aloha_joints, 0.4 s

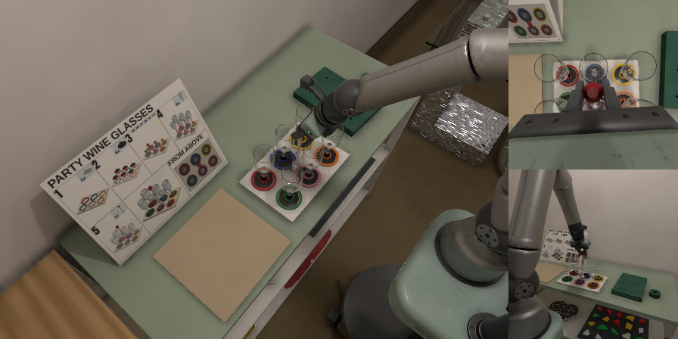R joints 25 14 32 125 -29 16 27, 537 33 191, 49 3 -87, 7 -100 0, 29. Torso joints 509. Camera 232 568 976, 35 -40 -85, -76 -65 -1
[0.439, 0.242, 0.560, 2.180, -0.508, 0.275, 0.466, 0.26, 0.509]

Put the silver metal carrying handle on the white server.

[0.445, 0.239, 0.565, 2.182, -0.502, 0.275, 0.460, 0.44, 0.509]
